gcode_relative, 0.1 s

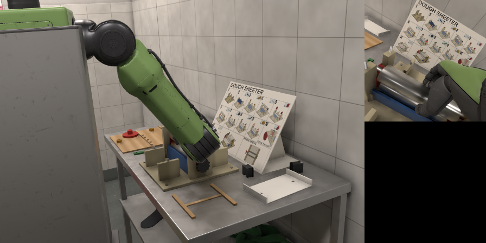R 418 -395 119, 12 3 -99, 23 -97 0, 51, tips 15 14 124, 21 79 125, 4 80 125, -13 80 122. Base. Camera -724 -163 533, 94 -18 -28, -21 -98 -6

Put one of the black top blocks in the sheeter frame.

G91 G1 X-0.5 Y0.2 Z13.1 A0.0 B0.0 C0.0 S50.6
